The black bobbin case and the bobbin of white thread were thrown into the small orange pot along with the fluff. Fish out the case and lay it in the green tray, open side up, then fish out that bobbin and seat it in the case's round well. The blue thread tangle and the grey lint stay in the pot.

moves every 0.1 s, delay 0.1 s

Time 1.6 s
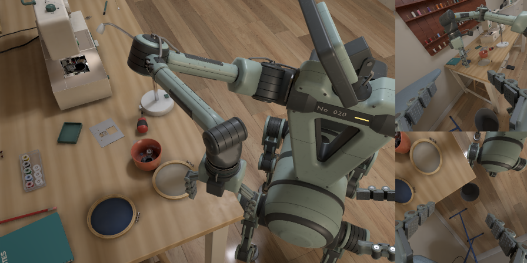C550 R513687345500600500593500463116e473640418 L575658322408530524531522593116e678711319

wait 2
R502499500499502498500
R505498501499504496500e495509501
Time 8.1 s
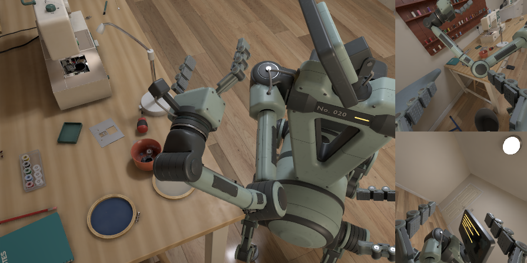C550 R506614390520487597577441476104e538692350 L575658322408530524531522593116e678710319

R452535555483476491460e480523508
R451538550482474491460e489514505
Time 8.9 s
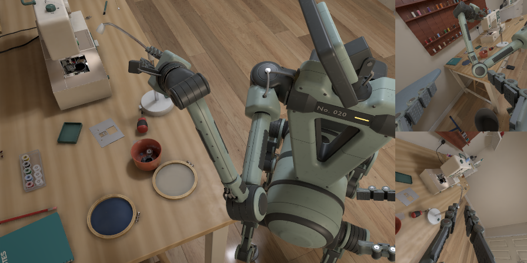C550 R469648422452543577542434563017e531697352 L575658322408530524531522593116e678711319

R479538503481473490500e501476495
R485534498481473490500e496472496
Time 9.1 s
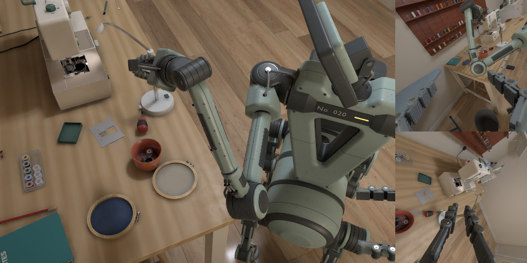C550 R464657423442556559523442578017e531693351 L575658322408530524531522593116e678711319

R492530494481474490500e495465497
R499526491481474490500
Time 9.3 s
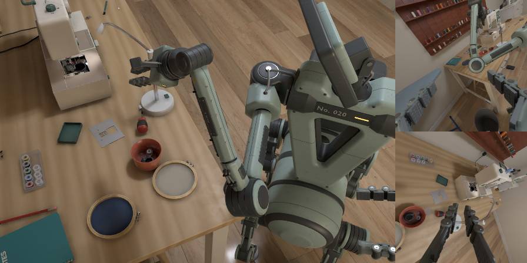C550 R462663422437568538503453588017e529686350 L575658322408530524531522593116e678711319

R506522489481474491500
R513517489482474491500e510437501
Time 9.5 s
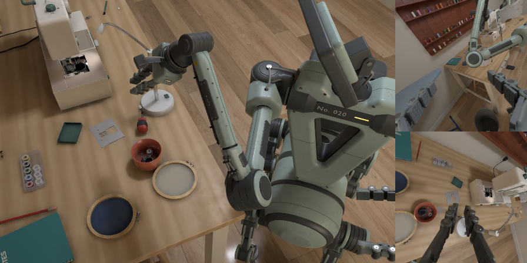C550 R463668420436576515482467593017e531674350 L575658322408530524531522593116e678711319

R519513489483475490500e506433509
R522508490484477491500
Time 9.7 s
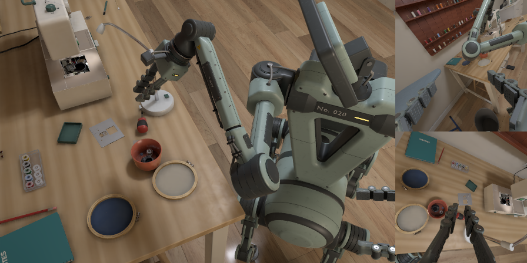C550 R467671417441581492462481591017e532659351 L575658322408529524531522593116e678711319

R521504493486481492500e502444517
R517502496490487494500e507455516
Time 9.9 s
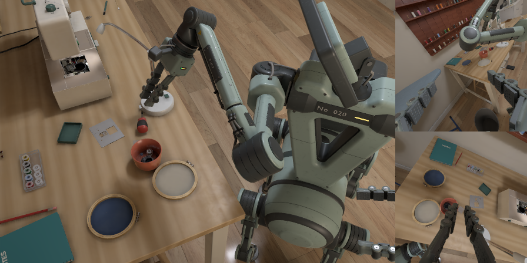C550 R472673416449582475448494585017e533647355 L575658322408530524531522593116e678711319

R512500497494491497500e507470512
Re505486506
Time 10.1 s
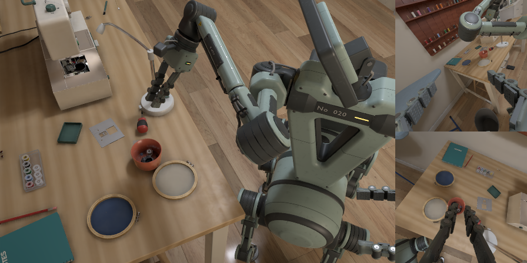C550 R475673415453581467441499581017e534640358 L575658322408529524531522593116e678711319

R501500500499499499500
hold
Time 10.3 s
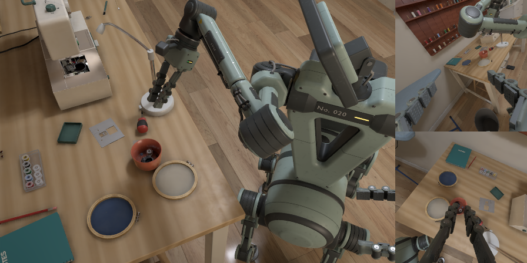C550 R475673415453581465441500580017e535638358 L575658322408530524531522593116e678711319

hold
hold
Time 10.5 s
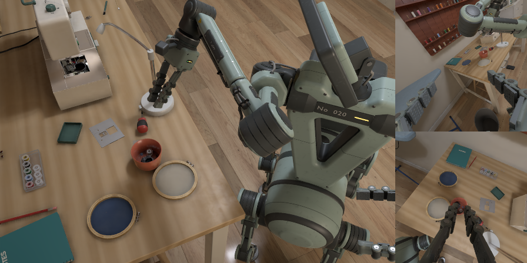C550 R475673415454581465441501580017e535638359 L575658322408530524531522593116e678711319

R500504500e500506499 L500504500e500504500
R500510500e500512499 L500510500e500510500
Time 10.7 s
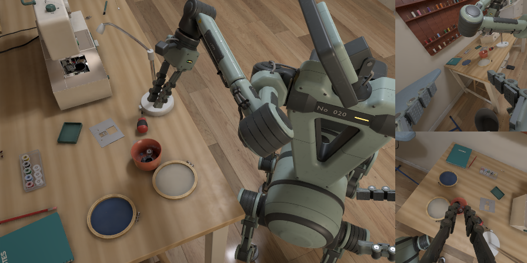C550 R475673415454582465441500581018e535639358 L575659322408530524531522593116e678711319

R500517500e500518500 L500517500e500517500
R500522500e500522499 L500522500e500522501
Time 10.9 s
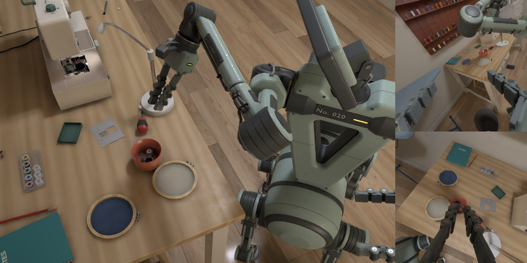C550 R475677415454582466441500581018e534643358 L575663322408530524531522593116e678715319

R500527500e500524499 L500527500e501526502
R500526500e500523499 L500526500e501524502
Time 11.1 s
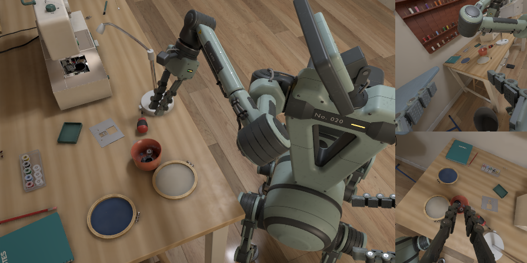C550 R475685415454582465441500581018e534648358 L575670322408530524531522593116e679721320

R500523500e500522499 L500523500e501522501
R500520500e500521499 L500521500e500521500
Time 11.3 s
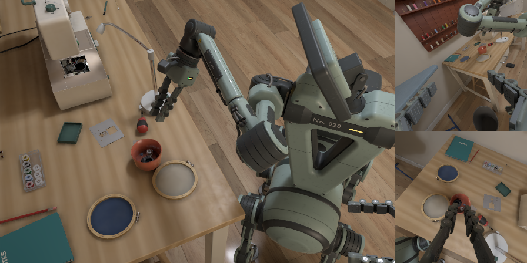C550 R475688415454582465441500581017e534653358 L575674322408530524531522593116e679726320

R500519500e500521500 L500520500e499520500
R500520500e500521500 L500520500e500520500
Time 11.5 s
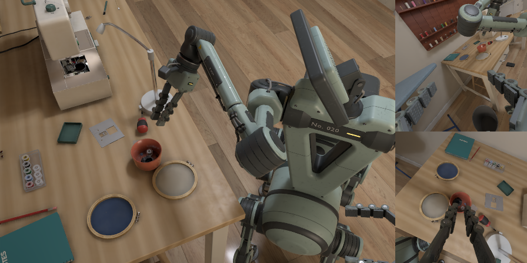C550 R475694415454582465441500581017e534658358 L575680322408530524531522593116e679730320

R500520500e501521500 L500520500e500520500
R500521500e501521500 L500521500e500521500
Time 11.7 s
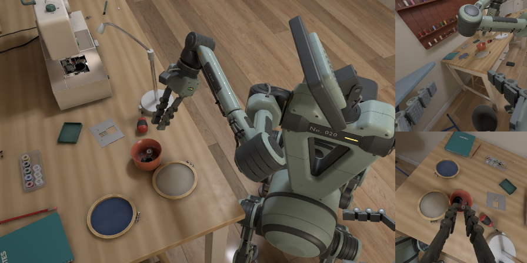C550 R475697415454582465441500581017e534662358 L575683322408530524531522593116e679735320

R500521500e500521500 L500521500e500521500
R500518500e501520500 L500518500e499519499
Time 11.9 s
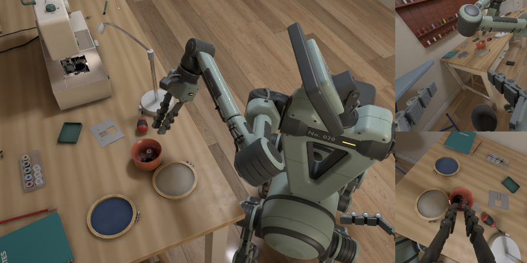C550 R475702415454582465441500581017e534667358 L575688322408530524531522593116e679740320

R500511500e501516501 L500511500e497513497
Re501507501 L500504500
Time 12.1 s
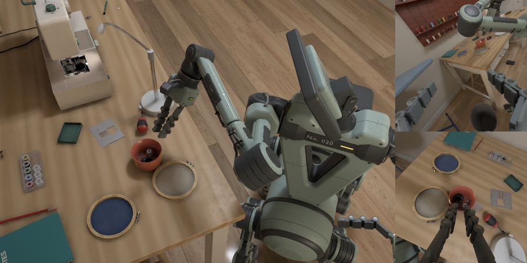C550 R475705415453581465441500581017e535671358 L575691322408530524531522593116e678743319

hold
hold
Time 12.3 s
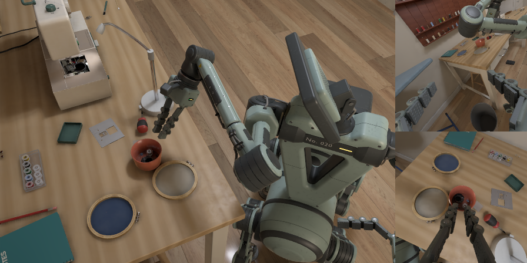C550 R475705415453581465441500581017e535671359 L575691322408530524531522593116e678743319

hold
hold
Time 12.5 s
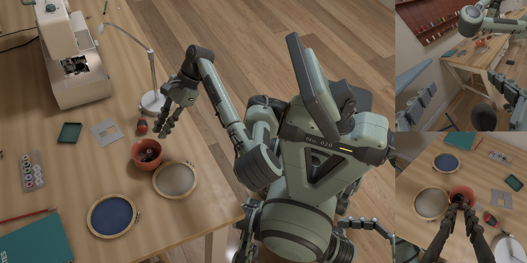C550 R475705415454582465441500581017e535671359 L575691322408530524531522593116e678743319

R497504499
R493509497501501500500
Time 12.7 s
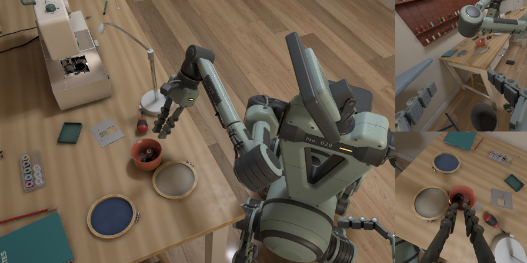C550 R474705415454582465441500581017e534671358 L575691322408530524531522593116e678743319

R489515494
R486520491500501500500
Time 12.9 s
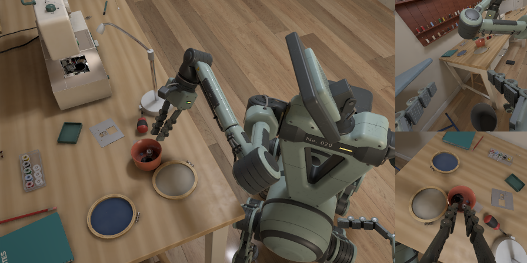C550 R472709413453582467441500581017e534674357 L575691322408530524531522593116e678743319

R484525490500501500500
R484525490
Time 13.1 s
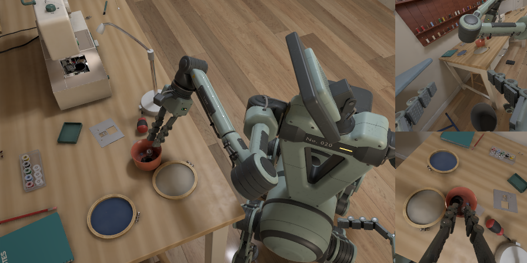C550 R468714411453582467442500581017e532679355 L575691322408530524531522593116e678743319

R489519492
R493512495
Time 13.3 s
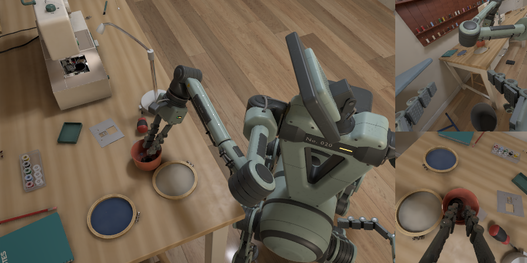C550 R466719409453582467442500581017e532682354 L575691322408530524531522593116e678743319

R497506497
hold
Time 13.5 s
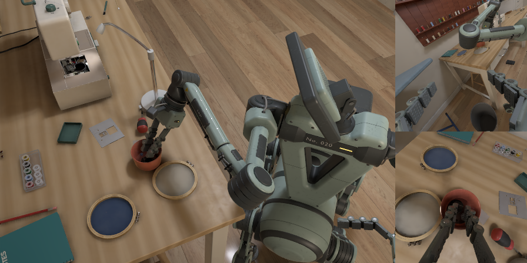C550 R465720409453582467442500582017e532683354 L575691322408530524531522593116e678743319

hold
hold
hold
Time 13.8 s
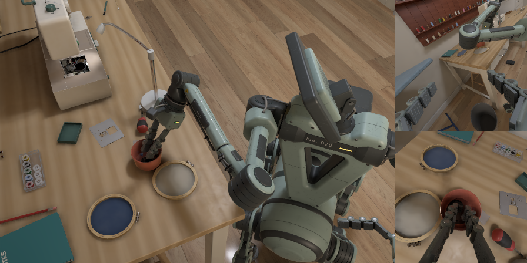C550 R465720409453582467442500582017e532683354 L575691322408530524531522593116e678743319

R498502499500501500500
R497505498
R497507498
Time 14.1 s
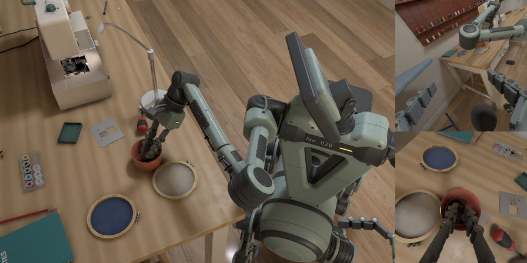C550 R464721408453582467443500582018e532684354 L575691322408530524531522593116e678743319

R498508499500501500500
R499507500
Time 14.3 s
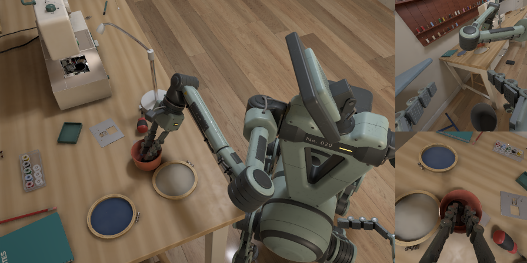C550 R464722408453582467443500582017e532686353 L575691322408530524531522593116e678743319

R500505500
hold
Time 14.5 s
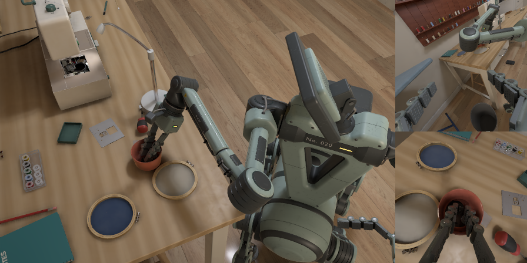C550 R464724408452582468443500582017e532686353 L575691322408530524531522593116e678743319

hold
R500500500500500500491
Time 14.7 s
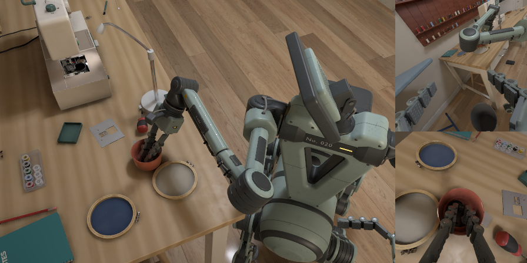C550 R464724408452582468443500582017e532686353 L575691322408530524531522593116e678743319

hold
hold
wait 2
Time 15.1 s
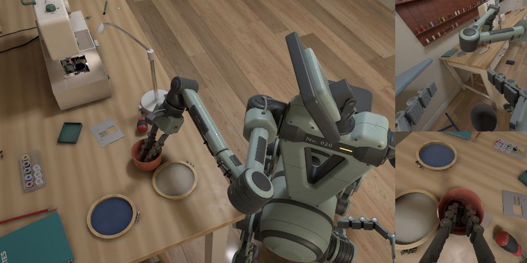C550 R464724408452582468443500582012e532686353 L575691322408530524531522593116e678743319

hold
hold
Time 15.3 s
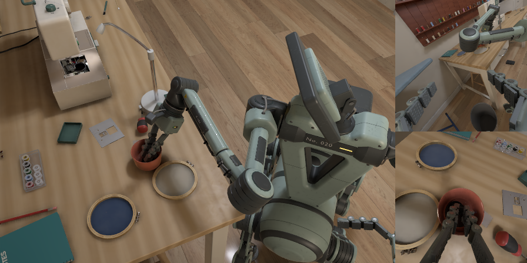C550 R464724408452582468443500582011e532686353 L575691322408530524531522593116e678743319

R500501500500500500497
R500501500500500500497
R500500500500500500497
R500500500500500500497
R500500500500500500497
R500500500501500500497
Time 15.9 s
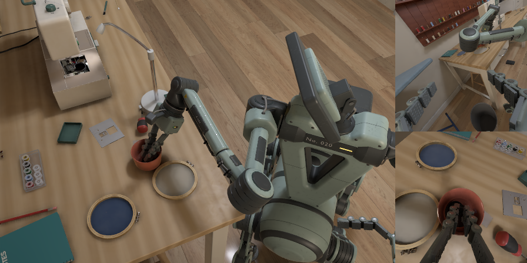C550 R464724408452582468443500582011e532686353 L575691322408530524531522593116e678743319

R500500500501500500497
R500500499500500500497
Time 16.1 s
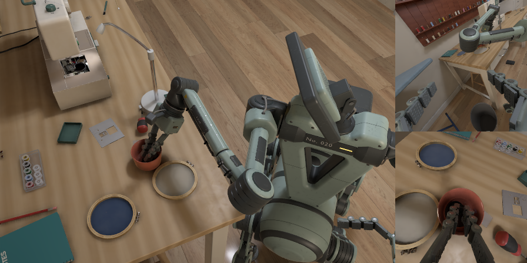C550 R464724408452582468444499583011e532687353 L575691322408530524531522593116e678743319

R500497500500500500497
R500492500500500500497
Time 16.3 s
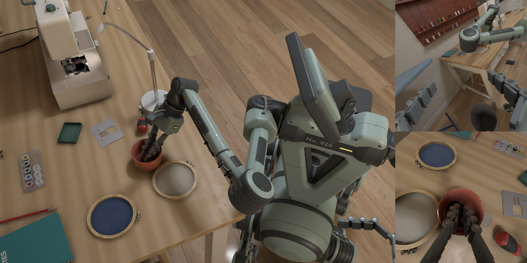C550 R464724408452582468444499583011e532687353 L575691322408530524531522593116e678743319

R501482501500500500497
R502472502500500500497
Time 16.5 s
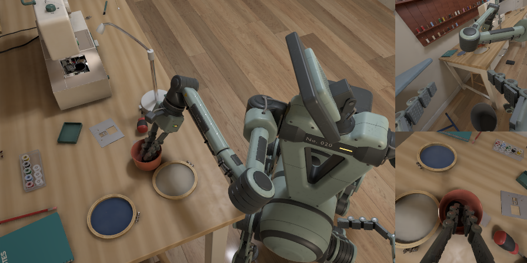C550 R464720408452582468444499583011e532685353 L575691322408530524531522593116e678743319

R500468504500501500497
R495469506500504500497
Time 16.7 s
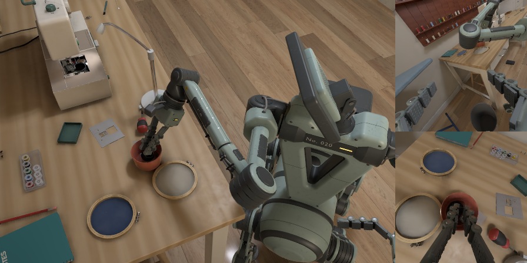C550 R464713409452582469444499583011e533681355 L575691322408530524531522593116e678743319

R482479510500509500500
R469491514499513500500
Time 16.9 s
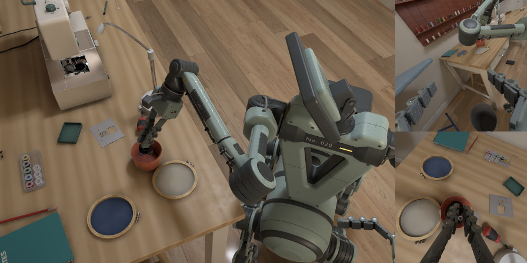C550 R459707412450582473452499588011e530679356 L575691322408529524531522593116e678743319

R461500516499515500500
R458504518500517501500
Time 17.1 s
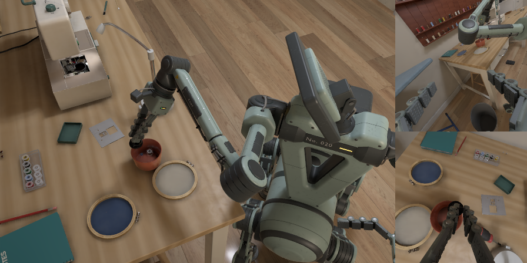C550 R452707415448582477459500591011e524680357 L575691322408530524531522593116e678743319

R455505518501519501500
R454506519500520501500
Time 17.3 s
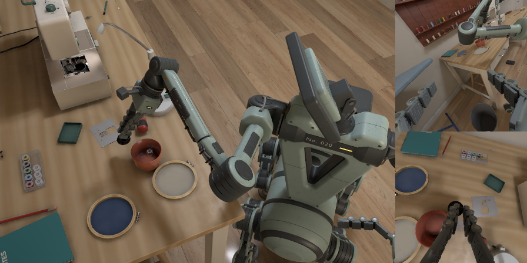C550 R440708420445583487476500597011e518683358 L575691322408530524531522593116e678743319

R454506519500519502500
R455506518500518502500
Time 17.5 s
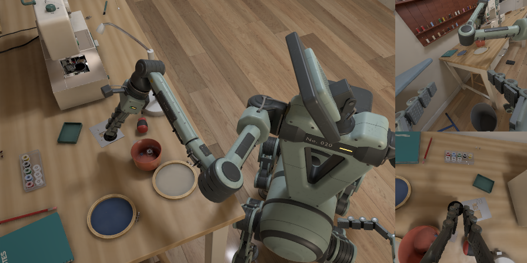C550 R432710423444582493487500599011e512686360 L575691322408530524531522593116e678743319

R454505518500519501500
R454506519500519501500
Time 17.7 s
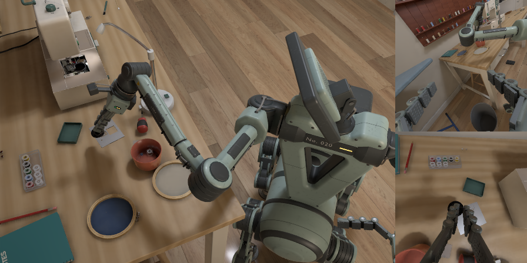C550 R422711427444583501501500600011e505689363 L575691322408529524531522593116e678743319

R456508518501517501500
R460510516501514502500
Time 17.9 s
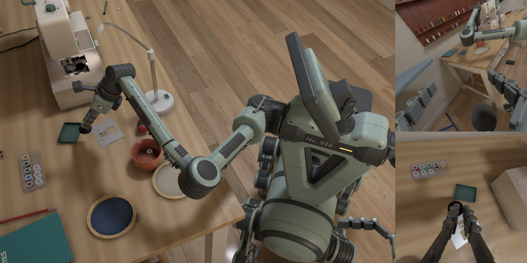C550 R412712431444583509514499599011e499691366 L575691322408530524531522593116e678743319

R469513512500510502500
R479516509500505501497
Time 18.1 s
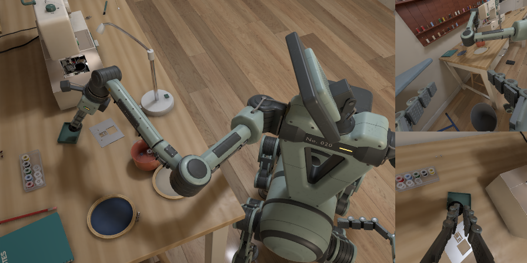C550 R405715434445582513522499597011e495694369 L575691322408530524531522593116e678743319

R487514506500502501497
R492510503500501501497
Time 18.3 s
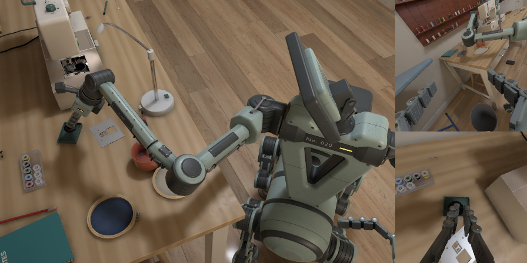C550 R402718436445582514524499597011e493696370 L575691322408530524531522593116e678743319

R497505501500500501497
R499502500500499501497
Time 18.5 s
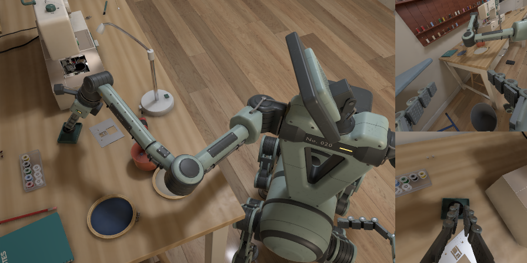C550 R401719436445582514524499597011e493696370 L575691322408530524531522593116e678743319

R500500500500500500497
R500500500500500500497
